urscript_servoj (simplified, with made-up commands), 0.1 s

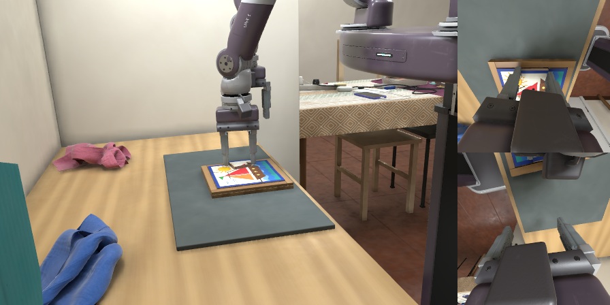R joints 11 20 46 104 1 9 -102, 350 -243 115, 0 0 -100, 100 1 0, 94. L joints -42 60 21 71 0 28 -59, 398 -120 40, 0 0 -100, -98 18 0, 52. Torso joints 775. Base. Camera 575 809 345, -15 -94 -29, -98 18 -5
right: servoj([0.1849, 0.3449, 0.8067, 1.8207, 0.0200, 0.1635, -1.7852])
right: rq_move(1)
left: servoj([-0.7379, 1.0445, 0.3739, 1.2388, 0.0079, 0.4842, -1.0241])
left: rq_move(113)
set_torso([0.775])
set_base([0.000, 0.000, 0.0000])

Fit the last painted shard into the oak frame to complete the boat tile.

left: servoj([-0.7374, 1.0488, 0.3742, 1.2356, 0.0079, 0.4818, -1.0245])
left: rq_move(119)
